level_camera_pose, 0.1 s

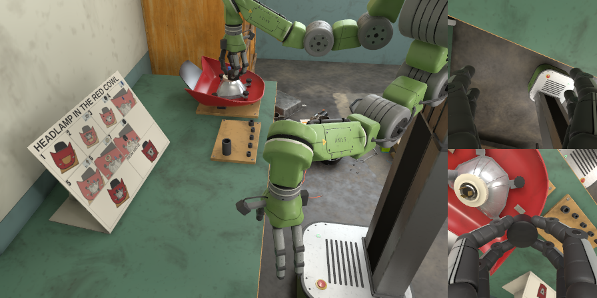R 25 568 1201, 0 100 0, 58 0 -81, 22, tips 20 -18 145, 18 19 145, -18 19 145, -18 -19 145. L 102 605 462, 0 100 0, -20 0 98, 126, tips 18 74 147, 18 -74 147, -18 -74 147, -18 74 147. Base. Camera 730, -1 61 79, 100 2 0
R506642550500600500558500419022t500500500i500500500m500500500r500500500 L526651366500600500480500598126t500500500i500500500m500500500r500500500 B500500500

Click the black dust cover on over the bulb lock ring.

R505642565499600500558501419007t499518492i500473488m500472487r500528487
